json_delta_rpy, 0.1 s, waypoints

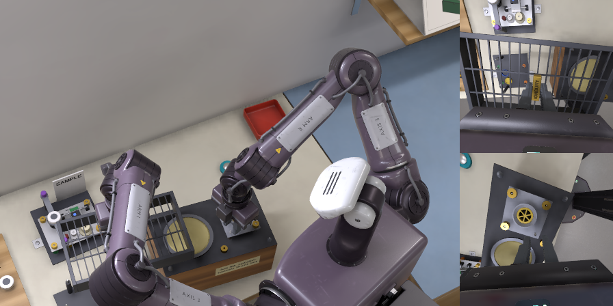R 349 -1 204, 0 0 -100, -100 0 0, 21. L 485 216 245, 0 0 -100, -41 -91 0, 14. Base. Camera -234 713 1802, 38 -44 -82, -69 -72 7

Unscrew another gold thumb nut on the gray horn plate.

{"right": {"position": {"x": 13.0, "y": -30.6, "z": -0.7}, "rotation": {"roll": 0.0, "pitch": 0.1, "yaw": -9.0}}, "left": {"position": {"x": 0.3, "y": 0.2, "z": 1.0}, "rotation": {"roll": 0.0, "pitch": 0.3, "yaw": 0.6}, "grip": 0.00}, "base": {"forward": 0.1, "left": -0.1, "turn_left": 0.0}}
